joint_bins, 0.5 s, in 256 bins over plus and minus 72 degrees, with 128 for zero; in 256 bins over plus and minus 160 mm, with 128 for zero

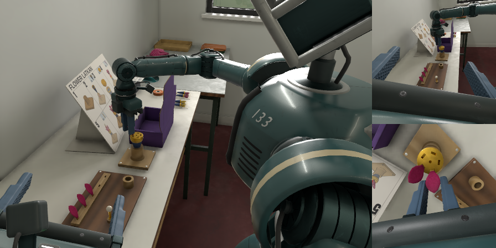R joints 80 57 -80 93 85 -93 -16, 486 -320 142, -2 -1 -100, -79 61 1, 22. L joints 16 39 25 119 -58 84 -55, 372 237 363, 23 -97 -7, -92 -19 -33, 110. Torso joints 395. Base. Camera 198 504 632, 10 -87 -47, -99 -14 5

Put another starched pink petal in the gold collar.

127 128 128 128 127 129 128 75 128 128 128 128 128 128 128 255 128 128 128 128
